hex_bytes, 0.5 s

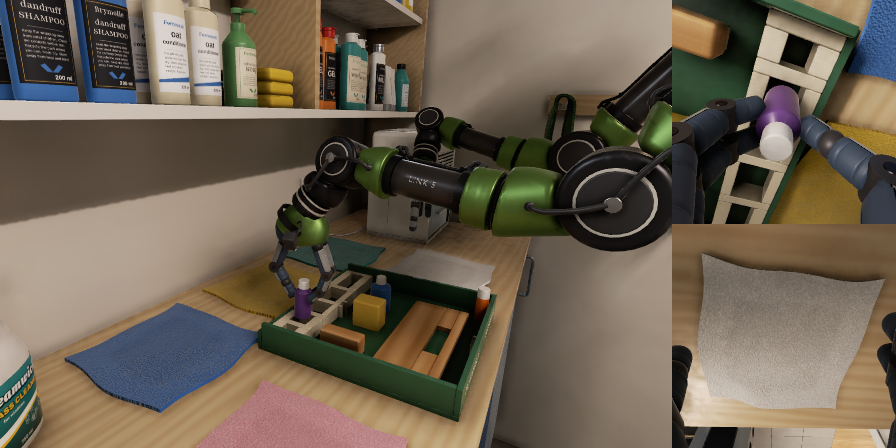R 217 257 980, 0 100 0, 37 0 93, 126, tips 0 -75 146, 12 74 147, -12 74 147. L -52 301 633, -1 100 -1, -97 0 26, 21, tips 0 18 145, 12 -21 146, -12 -20 146. Base. Camera 386, 1 27 96, 100 -2 0

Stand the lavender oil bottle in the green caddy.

8008008008008008000008008008008008008008008008008037FC89C800800800F2D800800800800800800800800800800800800
